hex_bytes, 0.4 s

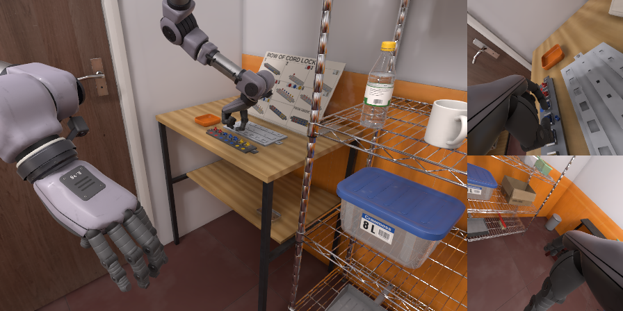R -159 303 308, 0 100 0, 94 0 -35, 96, tips 15 -12 123, 26 105 124, 5 106 125, -16 106 122, -40 102 103. L -4 433 1055, -9 99 -10, 81 2 -58, 5, tips 15 -32 108, 22 -61 110, 5 -44 74, -11 -40 66, -27 -38 59. Base. Camera 1273, 0 45 89, 100 1 0

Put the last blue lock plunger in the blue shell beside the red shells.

8008008008008008000008008008008008008008008008008008008008008008008118038328067EC7F9F17800800800800800800800800800800800800800800800800800800
